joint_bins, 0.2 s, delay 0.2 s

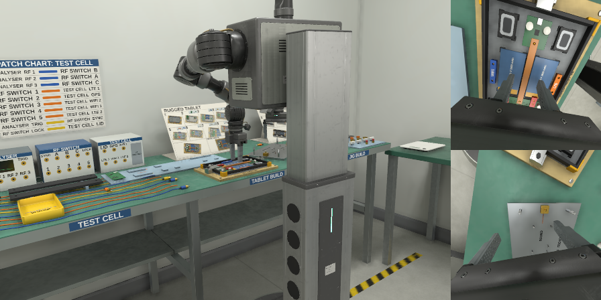R joints 88 43 -110 109 -70 -9 -155, 468 -299 116, 0 0 -100, 76 65 0, 110. L joints 84 -8 -118 91 -63 -7 -78, 418 -21 55, 0 0 -100, -100 -6 0, 47. Torso joints 820. Base. Camera -914 798 434, 85 -49 -21, -50 -86 -4

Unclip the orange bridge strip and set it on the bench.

128 128 128 128 128 128 128 255 128 128 128 128 128 128 128 48 128 128 128 128
